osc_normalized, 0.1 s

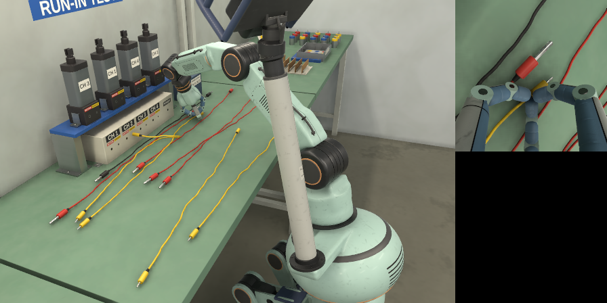R 609 -150 4, 0 -42 -91, -88 -43 20, 5, tips 0 -9 133, 10 6 129, -8 6 133. Base. Camera -434 888 631, 57 -67 -48, -77 -64 -3

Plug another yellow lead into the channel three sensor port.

[-0.001, 0.000, 0.039, 0.000, 0.000, 0.000, 1.00, 0.000, 0.000, 0.000, 0.000, 0.000, 0.000, 0.000, 0.000, 0.000, 0.000, 0.000, 0.000]
